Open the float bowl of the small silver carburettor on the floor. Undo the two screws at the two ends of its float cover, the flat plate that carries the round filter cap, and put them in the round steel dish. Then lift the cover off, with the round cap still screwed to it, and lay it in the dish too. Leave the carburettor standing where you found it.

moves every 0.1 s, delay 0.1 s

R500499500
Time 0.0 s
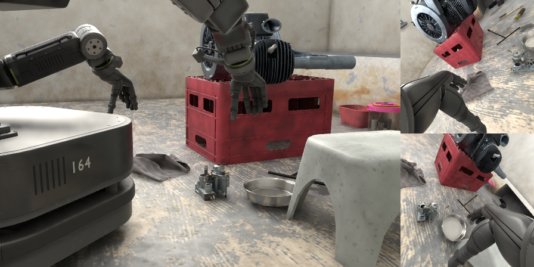C512 R526541485500600500549500587080t513490603i518589604m503590605r489590602l476588586e501481393 L450546527500600500451500413081t513510603i518411604m503410605r489410602l476412586e370521481

hold
Ri501500500r500491501l500498501
Rm501500500r500464495l502480506
Ri502500500m502500500r502446473l505455497
Rr502456456l506448473
Rl504466460
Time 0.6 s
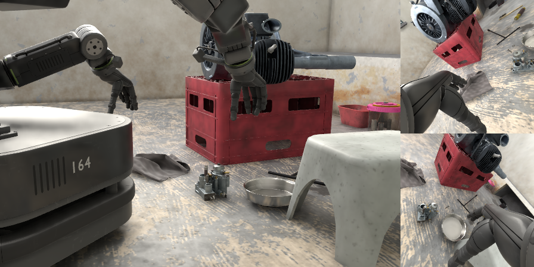C512 R526541485500600500549500587080t513490603i519589604m504590605r489554597l478566591e501480393 L450546527500600500451500413081t513510603i518411604m503410605r489410602l476412586e370521481

hold
Rl500500488
Rr500500498l501500497
Rr500500498l501500498
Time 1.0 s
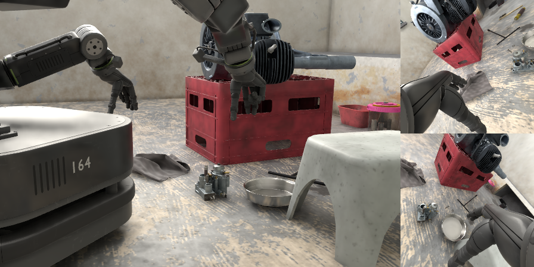C512 R526541485500600500549500587080t513489603i520589604m505590605r491533559l482532552e501480393 L450546527500600500451500413081t513510603i518411604m503410605r489410602l476412586e370521481

Li501500500r500509501l500502501
Rr500500498 Lm501500500r500536496l502520506
Li502500500m502500500r502554473l505545497
Rl500501499 Lr502545457l506552473
Lr502521461l504534460
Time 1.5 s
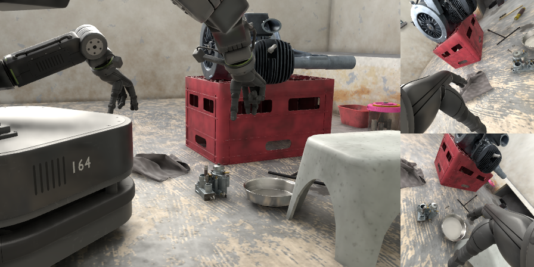C512 R526541485500600500549500587080t513489603i520589604m505590605r491533557l483532551e501480393 L450546527500600500451500413081t513510603i519411604m505410605r490457588l479445589e370521481

Rr500501499
Ll500500487
Lr500500498l500499497
R498498504500492500500 L501499506497501494500r500500498l500500498e493503510
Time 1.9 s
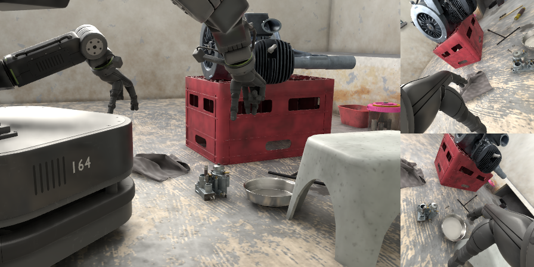C512 R526541485500600500549500587080t513489603i520589604m505590605r492534556l482533550e501480393 L450546527500600500451500413081t513511603i520411604m505410605r491467558l482468552e370521481

R495496511500480500500 L502497514491504485500e483505524
R491495519500465500500 L504496525485506476500e474506537
R487494525500454500500 L507495532480508468500r500499499e464504554
R488495526500454500500e560430553 L507494533479508468500e461500561
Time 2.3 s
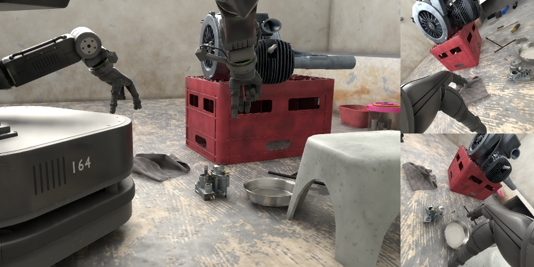C512 R524541489500600500525500597080t513489603i520589604m505590605r492534556l482533550e508473396 L452545532517598489447499415081t513511603i520411604m505410605r491467556l482468550e366522487

R493495521500461500500e537462540 L505494530481506472500e465497555
R497495516500469499500 L504494525484505477500
R496496514501472500500 L504495522485504479500
R491497518501467501500 L502495519486504481500
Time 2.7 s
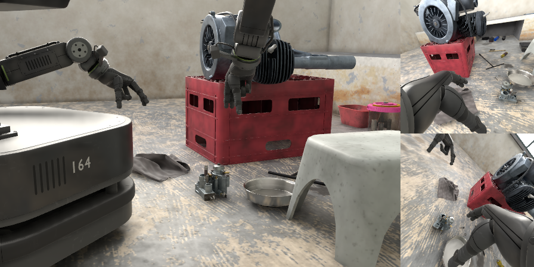C512 R522539496501600499480501598080t513489603i520589604m505590605r492534556l482533550e522459409 L455543541544584467440499420081t513511603i520411604m505410605r491466556l482468550e355522505

R489498523500458501500 L499495516487504482500
R486499529500449501500 L498495512490503486500
R485500531501445500500e500548556
R485501532501444500500e506529565
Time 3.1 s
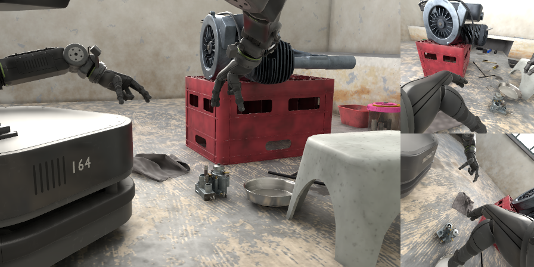C512 R518539504500600499436501577080t513489603i520589604m505590605r492534556l482533550e520476416 L456541545556568454436500423081t513511603i520411604m505410605r491466556l482468550e350520513

R486502531501445500500e510511570 L500499500499500499500
R486503530500446500500e514493573
R487504529500447500500e517474576
R489505528500454499500e514466573
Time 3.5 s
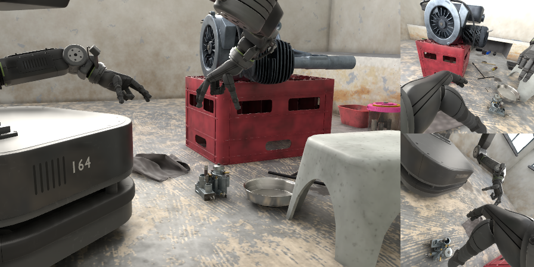C512 R513541515499600500402499522080t513489603i520589604m505590605r492534556l482533550e522483439 L456541546557567453436500423081t513511603i520411604m505410605r491466556l482468550e349519514

R490507529500465499500e506469567 L499499500
R491507525500477499500e499479552
R494504516500488499500e497490531
hold
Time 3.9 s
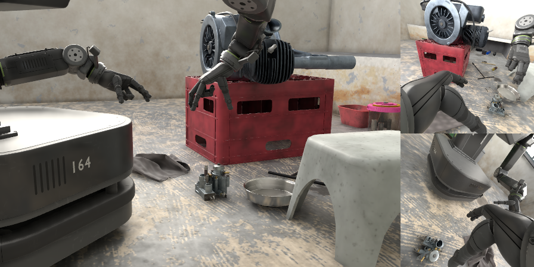C512 R509544524499600500402499481080t513489603i520589604m505590605r492534556l482533550e525474462 L456541546557567453436500423081t513511603i520411604m505410605r491466556l482468550e349520514

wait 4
R499499500
hold
hold
Le494496511
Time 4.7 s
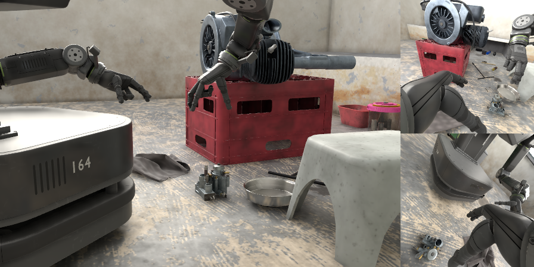C512 R509544525500600500402500479080t513489603i520589604m505590605r492534556l482533550e525473465 L456541546557567453436500423081t513511603i520411604m505410605r491466556l482468550e349520514

L501499500e485487533
Le478476554
Le478468563
L498500500e483464562
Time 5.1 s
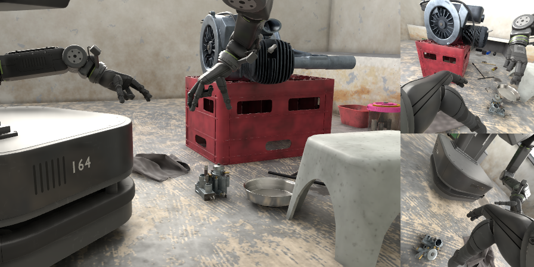C512 R509544525500600500402500479080t513489603i520589604m505590605r492534556l482533550e525473465 L456541546557567453437500423081t513511603i520411604m505410605r491466556l482468550e346516522

Le490462557
Le496462552
Le501462547
Le505464542
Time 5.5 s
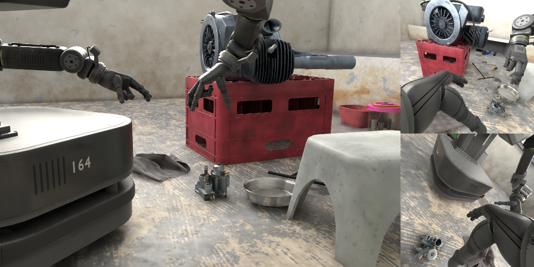C512 R509544525500600500402500479080t513489603i520589604m505590605r492534556l482533550e525473465 L456541546558567453437500423081t513511603i520411604m505410605r491466556l482468550e341504542

Le509465537
Le511466533
Le514467530
Le511475522
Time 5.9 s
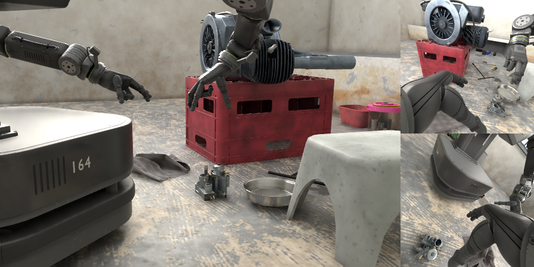C512 R509544525500600500402500479080t513489603i520589604m505590605r492534556l482533550e525473465 L456541546558567453437500423081t513511603i520411604m505410605r491466556l482468550e343493554

hold
hold
hold
hold
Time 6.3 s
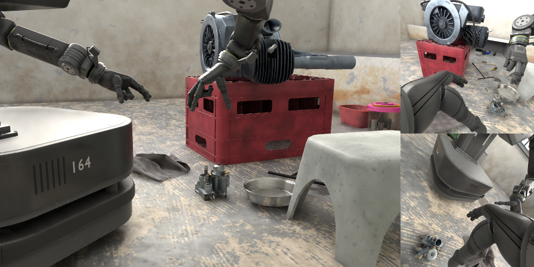C512 R509544525500600500402500479080t513489603i520589604m505590605r492534556l482533550e525473465 L456541546557567453436500423081t513511603i520411604m505410605r491466556l482468550e346487560

R500501500 L500501500
R499505500e500506500 L500505500e501505501
R499512500e500514500 L499513500e501512501
R499521500e500522500 L499521499e500521501
R500528500e499528501 L499529500e500528499
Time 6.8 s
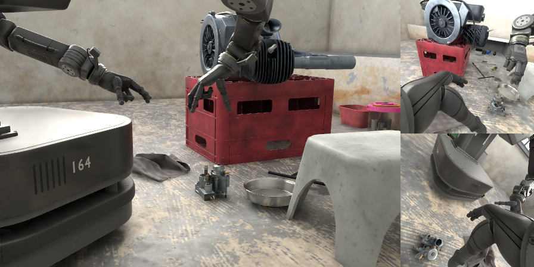C512 R509546525500600500402500480080t513489603i520589604m505590605r492534556l482533550e525474465 L456543546557567453436500423081t513511603i520411604m505410605r491466556l482468550e346488560

R500533500e498531502 L500533500e501532497
R500531500e498530501 L500531500e501530498
R500528499e499528500 L500527499e501528499
R500526499e500526500 L500526500e501527500
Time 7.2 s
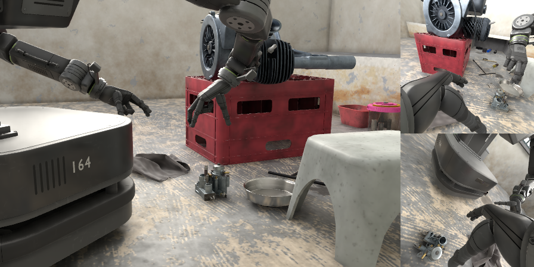C512 R509556525500600500402500479080t513489603i520589604m505590605r492534556l482533550e525484466 L456554546557567453436500423081t513511603i520411604m505410605r491466556l482468550e346498559

R500526500e500527500 L500527500e501527500
R500526500e500527500 L500526500e501527500
R500526500e500527500 L500526500e500527500
R500525500e500526500 L500524500e500526501
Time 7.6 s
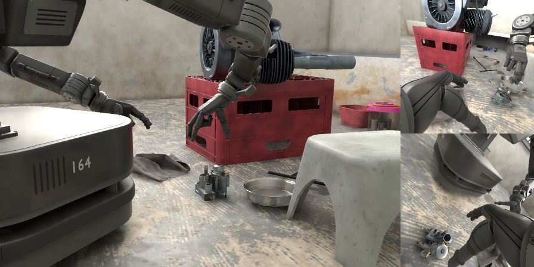C512 R509565525500600500402500479080t513489603i520589604m505590605r492534556l482533550e525493465 L456563546557567453436500423081t513511603i520411604m505410605r491466556l482468550e347507559

R500520500e501524499 L500521500e500523502
R500513500e502517498 L500513500e500516503
Le500508502
hold
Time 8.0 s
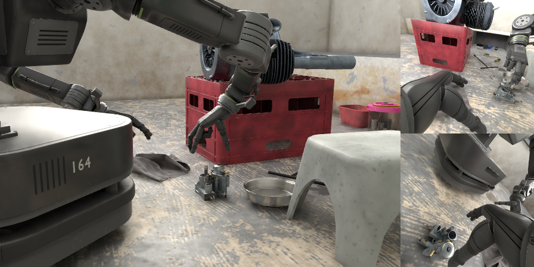C512 R509573525500600500402500480080t513489603i520589604m505590605r492534556l482533550e525501465 L456570546557567453436500423081t513511603i520411604m505410605r491466556l482468550e346515560

hold
hold
hold
R500501500
R500508500501499500500
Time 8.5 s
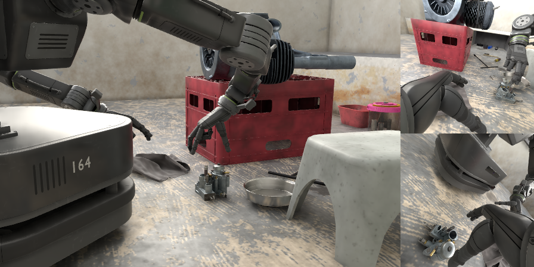C512 R509573525500600500402500480080t513489603i520589604m505590605r492534556l482533550e525502465 L456571546557567453436500423081t513511603i520411604m505410605r491466556l482468550e346516560

R501516500e497502508
R501522500501499500500e496501511
R502524500e496500513
R501527500e494503514
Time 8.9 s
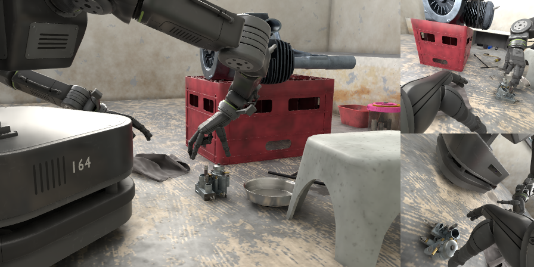C512 R509578525500600500402500479080t513489603i520589604m505590605r492534556l482533550e524502467 L456571546557567453436500423081t513511603i520411604m505410605r491466556l482468550e346516560

R500530500e492507515
R500529500
R500526500
R500521500
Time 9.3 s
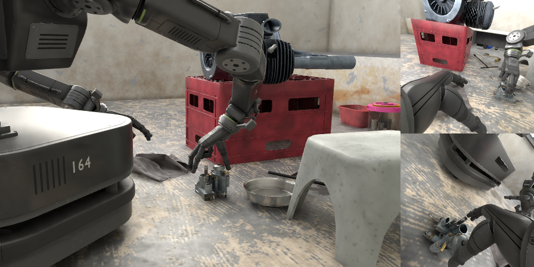C512 R509587525499600500402500478080t513489603i520589604m505590605r492534556l482533550e522504472 L456571546557567453436500423081t513511603i520411604m505410605r491466556l482468550e346516560

R500516500
R499510500
Rt499504501
Rt499505502
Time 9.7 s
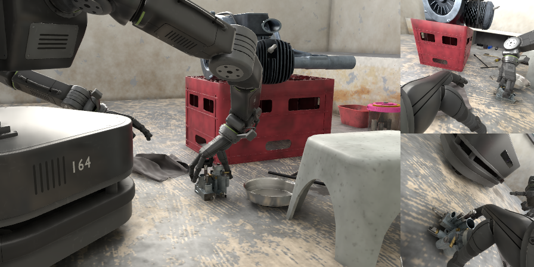C512 R510593525500600501402500479080t513486602i520589604m505590605r492534556l482533550e519508474 L456571546557567453436500423081t513511603i520411604m505410605r491466556l482468550e346516560

hold
Rt499505502
hold
hold
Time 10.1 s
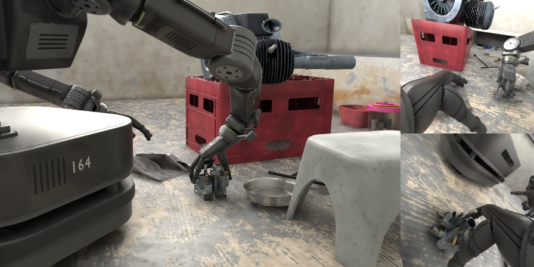C512 R510594525500600501402500479080t512488603i520589604m505590605r492534556l482533550e519508474 L456571546557567453436500423081t513511603i520411604m505410605r491466556l482468550e346516560

hold
Rt501504501
Rt501503501i500492501m500495500
Rt501502501
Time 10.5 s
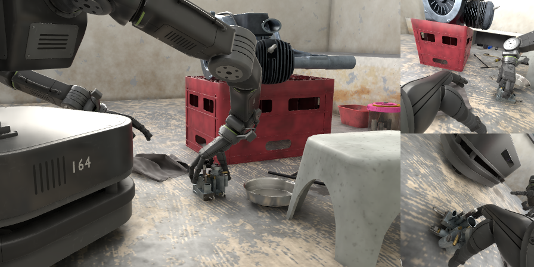C512 R510594525500600501402500479080t512490603i520589604m505590605r492534556l482533550e519508474 L456571546557567453436500423081t513511603i520411604m505410605r491466556l482468550e346516560

Ri500498501m500495500
Rm500495500
Rm500495500
Rt500501500i500499500m500495500
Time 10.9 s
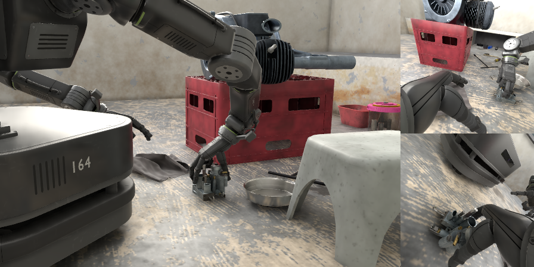C512 R510594525500600501402500478080t513490604i520587605m505584605r492534556l482533550e519508474 L456571546557567453436500423081t513511603i520411604m505410605r491466556l482468550e346516560

Rt500503501i499498501m500499500
Rt500510502i499494501m500496500r500500498l500500499
Rt500518503i499491502m500492500l500500498
Rt500523503i499488503m500488500r500500497
Rt500518502m500487499l501500498
